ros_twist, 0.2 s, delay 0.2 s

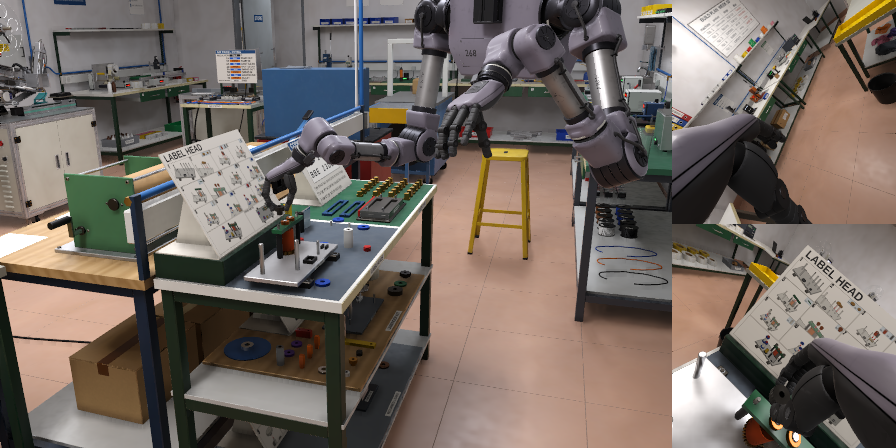R 486 -361 973, 3 -3 -100, 68 -74 4, 20, tips 15 29 124, 22 65 125, 5 63 125, -12 43 56, -28 40 51. L 438 231 1196, 13 16 -98, -99 11 -12, 96, tips 15 12 123, 26 -105 124, 5 -106 125, -16 -106 122, -40 -102 103. Base. Camera 1345 1000 1424, -58 -76 -30, -79 62 -2

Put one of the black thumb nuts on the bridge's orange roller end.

right_twist: {linear: {x: 0.038, y: 0.027, z: -0.062}, angular: {x: 0.03, y: -0.04, z: 0.00}}
right_gripper: {position: 0.004}
right_thumb: {thumb_x: 0.000, thumb_y: 0.000, thumb_z: 0.000}
right_index: {index_x: 0.000, index_y: 0.000, index_z: 0.000}
right_middle: {middle_x: 0.000, middle_y: 0.000, middle_z: 0.000}
right_ring: {ring_x: 0.000, ring_y: 0.000, ring_z: 0.000}
right_little: {little_x: 0.000, little_y: 0.000, little_z: 0.000}
left_twist: {linear: {x: 0.000, y: 0.000, z: 0.000}, angular: {x: 0.00, y: 0.00, z: 0.00}}
left_gripper: {position: 0.096}
left_thumb: {thumb_x: 0.000, thumb_y: 0.000, thumb_z: 0.000}
left_index: {index_x: 0.000, index_y: 0.000, index_z: 0.000}
left_middle: {middle_x: 0.000, middle_y: 0.000, middle_z: 0.000}
left_ring: {ring_x: 0.000, ring_y: 0.000, ring_z: 0.000}
left_little: {little_x: 0.000, little_y: 0.000, little_z: 0.000}
cmd_vel: {linear: {x: 0.000, y: 0.000}, angular: {z: 0.00}}
